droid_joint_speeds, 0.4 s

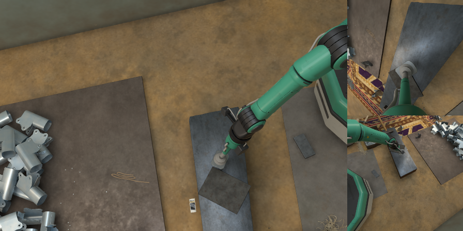R joints -14 51 16 69 -2 19 -95, 685 156 142, 42 10 -90, -83 -35 -43, 0. Torso joints 15. Camera 714 606 1598, 6 -41 -91, -98 16 -14

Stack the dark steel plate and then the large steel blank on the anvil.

[-0.20, 0.48, -0.30, -0.59, 0.02, 0.68, -0.02, 1.00, 0.000]
